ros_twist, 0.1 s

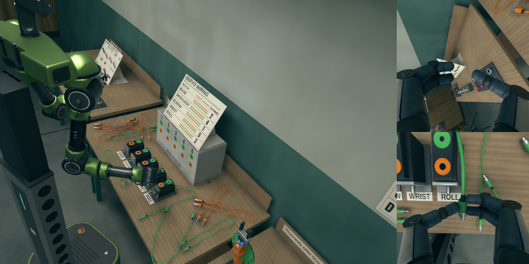R 320 -390 109, 32 -10 -94, -24 -97 2, 7, tips 0 -13 127, 12 13 130, -12 11 129. L 660 403 335, 83 25 -49, -48 -10 -87, 30, tips 0 24 130, 12 -22 130, -12 -22 130. Base. Camera -526 -1141 1359, 69 42 -59, 59 -80 11

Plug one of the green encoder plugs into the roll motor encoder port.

right_twist: {linear: {x: 0.187, y: -0.048, z: 0.124}, angular: {x: -0.25, y: -1.08, z: 0.11}}
right_gripper: {position: 0.000}
right_thumb: {thumb_x: 0.000, thumb_y: 0.000, thumb_z: 0.000}
right_index: {index_x: 0.000, index_y: -0.010, index_z: -0.009}
right_middle: {middle_x: 0.000, middle_y: 0.000, middle_z: 0.000}
left_twist: {linear: {x: 0.000, y: 0.000, z: 0.000}, angular: {x: 0.00, y: 0.00, z: 0.00}}
left_gripper: {position: 0.030}
left_thumb: {thumb_x: 0.000, thumb_y: 0.000, thumb_z: 0.000}
left_index: {index_x: 0.000, index_y: 0.000, index_z: 0.000}
left_middle: {middle_x: 0.000, middle_y: 0.000, middle_z: 0.000}
cmd_vel: {linear: {x: 0.000, y: 0.000}, angular: {z: 0.00}}
